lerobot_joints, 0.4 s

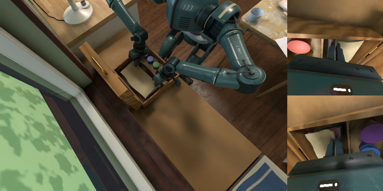R joints 111 16 -117 115 -99 66 9, 415 -31 49, 31 -1 -95, -95 -2 -31, 5. L joints 107 55 -116 128 -105 58 -15, 413 164 50, 30 -21 -93, 95 0 31, 5. Torso joints 264. Base. Camera 641 439 829, -15 -33 -93, -77 63 -10
{"right_j1.pos": 110.7, "right_j2.pos": 16.5, "right_j3.pos": -116.8, "right_j4.pos": 114.7, "right_j5.pos": -98.9, "right_j6.pos": 65.8, "right_j7.pos": 8.5, "right_grip.pos": 5, "left_j1.pos": 106.6, "left_j2.pos": 55.1, "left_j3.pos": -116.4, "left_j4.pos": 128.0, "left_j5.pos": -104.9, "left_j6.pos": 57.7, "left_j7.pos": -15.3, "left_grip.pos": 4, "t1.pos": 263.6, "forward.pos": 0.0, "left.pos": 0.0, "turn_left.pos": 0.0}

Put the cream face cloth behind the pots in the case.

{"right_j1.pos": 110.6, "right_j2.pos": 16.4, "right_j3.pos": -116.9, "right_j4.pos": 114.7, "right_j5.pos": -99.0, "right_j6.pos": 65.7, "right_j7.pos": 8.6, "right_grip.pos": 20, "left_j1.pos": 106.6, "left_j2.pos": 55.1, "left_j3.pos": -116.4, "left_j4.pos": 128.0, "left_j5.pos": -104.9, "left_j6.pos": 57.7, "left_j7.pos": -15.3, "left_grip.pos": 20, "t1.pos": 263.6, "forward.pos": 0.0, "left.pos": 0.1, "turn_left.pos": 0.0}
